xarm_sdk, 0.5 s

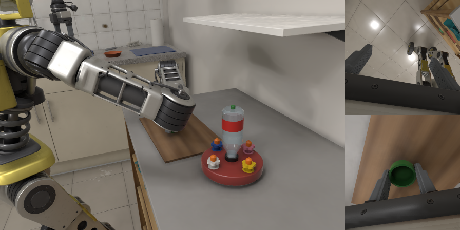R 406 -229 38, 0 0 -100, 98 19 0, 45. L 374 402 323, 0 0 -100, 0 -100 0, 110. Base. Camera -189 -830 450, 65 65 -40, 68 -73 -7
right.set_servo_cartesian([406.2, -229.1, 38.3, 179.9, -0.1, 101.2])
right.set_gripper_position(348)
left.set_servo_cartesian([374.2, 401.9, 323.0, 180.0, 0.0, 0.0])
left.set_gripper_position(850)
base.move(0.0, 0.0, 0.0)

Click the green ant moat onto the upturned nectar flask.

right.set_servo_cartesian([399.4, -268.8, 106.4, 179.8, 0.0, 99.4])
right.set_gripper_position(271)
base.move(0.1, 0.0, 0.0)
